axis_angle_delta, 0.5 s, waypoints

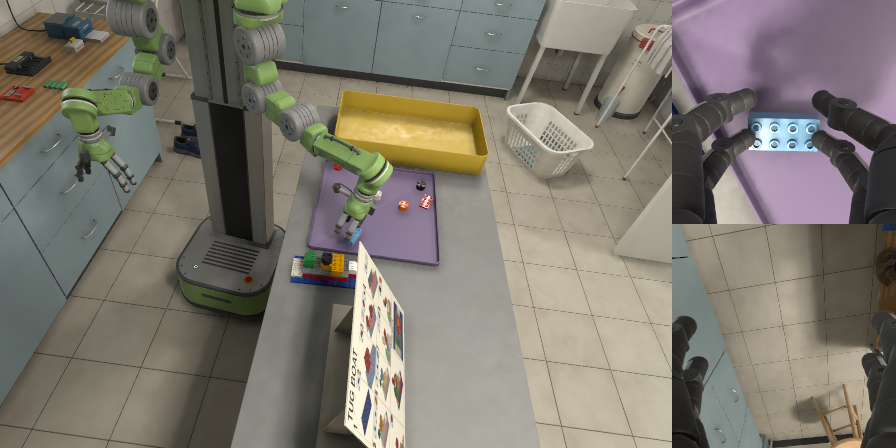R 428 -166 107, 0 0 -100, 0 100 0, 126, tips 18 -74 147, 18 74 147, -18 74 147, -18 -74 147. L 334 561 44, -5 -19 -98, -97 26 0, 41, tips 18 28 147, 18 -28 147, -18 -32 148, -18 32 148. Base. Camera 1301 673 1044, -69 -11 -71, -24 97 8

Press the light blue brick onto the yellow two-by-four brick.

right position: 0.0 0.0 0.0
left position: 7.5 -0.7 5.2; rotation: -0.01 0.01 1.00 12.1; gripper: 4.1; thumb: 0.0 0.0 0.0; index: 0.0 -0.1 0.0; middle: 0.0 1.1 -0.3; ring: 0.0 -1.1 -0.3
base: 0.0 0.0 0.0
